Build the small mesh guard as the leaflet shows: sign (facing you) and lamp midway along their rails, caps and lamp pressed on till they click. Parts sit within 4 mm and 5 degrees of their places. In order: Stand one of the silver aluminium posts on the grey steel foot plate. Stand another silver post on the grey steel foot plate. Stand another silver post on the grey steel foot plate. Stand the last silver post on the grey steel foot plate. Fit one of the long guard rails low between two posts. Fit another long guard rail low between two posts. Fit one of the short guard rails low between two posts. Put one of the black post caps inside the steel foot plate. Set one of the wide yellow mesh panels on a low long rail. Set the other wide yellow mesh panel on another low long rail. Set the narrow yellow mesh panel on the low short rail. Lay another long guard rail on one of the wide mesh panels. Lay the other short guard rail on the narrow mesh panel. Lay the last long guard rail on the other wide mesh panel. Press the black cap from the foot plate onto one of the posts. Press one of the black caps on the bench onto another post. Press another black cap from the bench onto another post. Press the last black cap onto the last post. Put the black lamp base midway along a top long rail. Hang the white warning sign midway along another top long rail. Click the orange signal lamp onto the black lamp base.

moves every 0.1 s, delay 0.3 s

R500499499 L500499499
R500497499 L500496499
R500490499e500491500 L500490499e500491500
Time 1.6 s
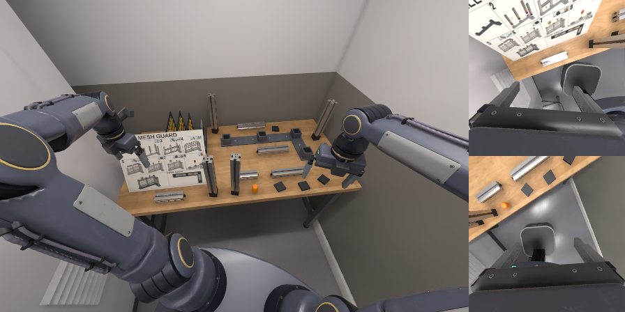C548 R573615325500600500595500469110e594541251 L409620350500600500595500469110e432536279

R500482498e500482500 L501482499e500482500
R501479498e500478500 L501479499e500478500
R501482499e501480501 L500481498e500480501
R500487499e501486501 L500487499e500486501
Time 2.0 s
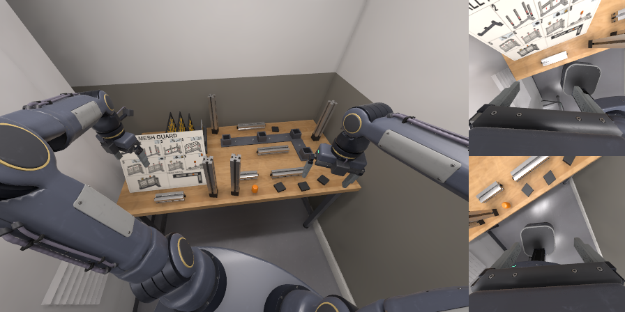C548 R573614325500600500595500469110e594542251 L409620350500600500595500469110e432537279

hold
hold
hold
hold
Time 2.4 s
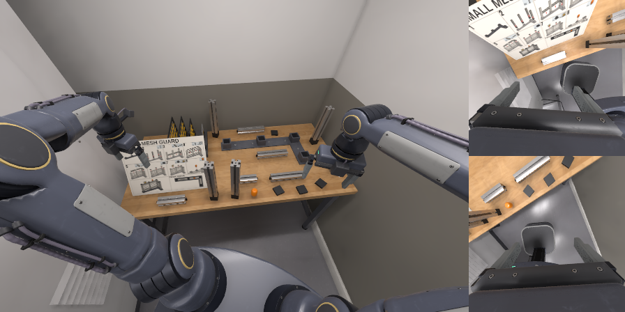C548 R573615325500600500595500469110e594541251 L409620350500600500595500469110e432536279

hold
R485501507500499500465
R470503515500498500500
R459505521500498500500
R456505522501498500500
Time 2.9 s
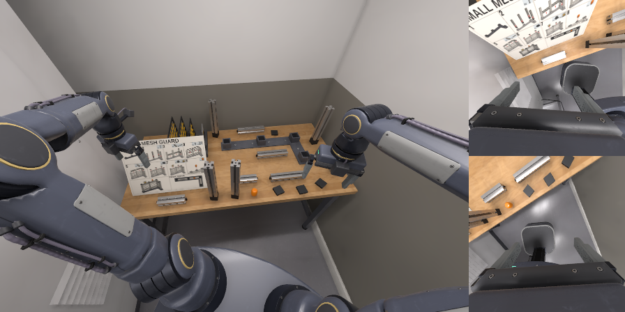C548 R573615325500600500595500469110e594541251 L409620350500600500595500469110e432536279

R454505523501497500500 L500499498
R453505523501497500500
R453505524501497500500
R454505524500497501500e477515539
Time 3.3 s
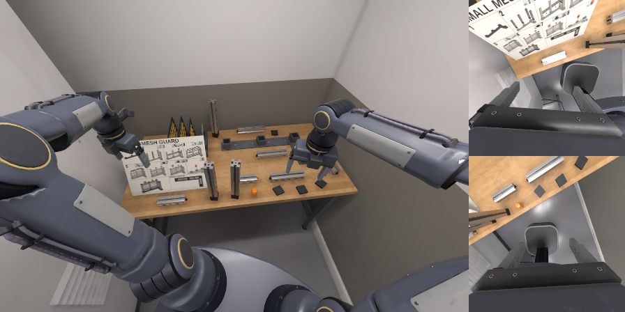C548 R557617334500600500596500472084e592544265 L409620350500600500595500469110e432536279

R454506523500497501500e475517538
R455506523e470517534
R455505523501498500500e466517531
R454505523501497500500
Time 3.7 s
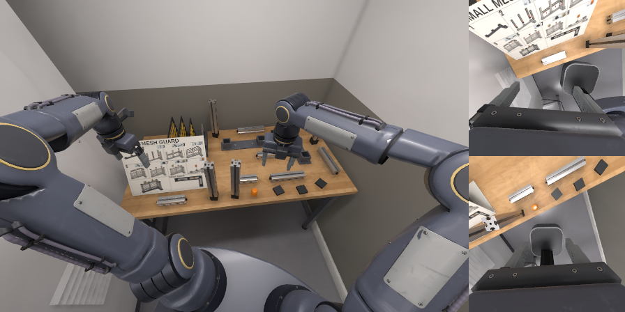C548 R537620345500600500597500476075e583550283 L409620350500600500595500469110e432536279

R455508523501497500500
R460513520501497500500
R474519513
R489521505
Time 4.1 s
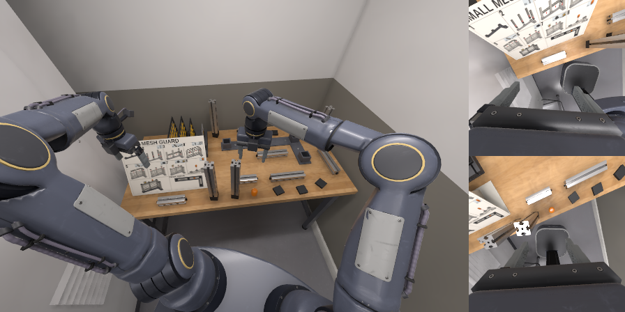C548 R516622356500600500598500480075e568558297 L409620349500600500595500469110e432536279

R499513501501500501500
R501505499
hold
hold
